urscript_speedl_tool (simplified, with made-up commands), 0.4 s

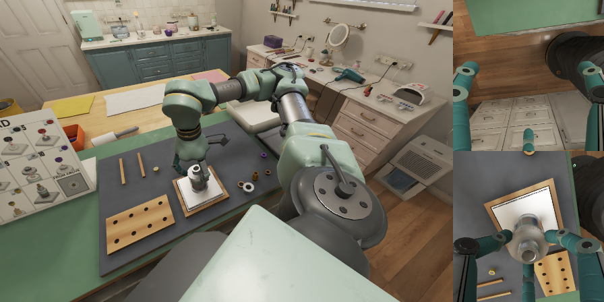R -91 423 333, 0 100 0, -36 0 -93, 51, tips 0 -34 146, 29 17 146, -30 17 146. L -490 290 -140, 0 100 0, 63 0 77, 142, tips 0 82 147, 71 -41 147, -71 -41 147. Base. Head -51 45. Camera 551, 0 71 71, 100 0 0

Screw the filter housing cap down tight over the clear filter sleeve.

right: speedl(in_tool([0.001, 0.000, 0.001, 0.00, 0.00, 1.51]), a=5)
right: rq_move(189)
right: set_thumb([0.000, 0.000, 0.000])
right: set_index([0.000, 0.000, 0.000])
right: set_middle([0.000, 0.000, 0.000])
left: speedl(in_tool([0.000, 0.000, 0.000, 0.00, 0.00, 0.00]), a=5)
left: rq_move(0)
left: set_thumb([0.000, 0.000, 0.000])
left: set_index([0.000, 0.000, 0.000])
left: set_middle([0.000, 0.000, 0.000])
set_base([0.000, 0.000, 0.000])
set_head([0.00, 0.00])
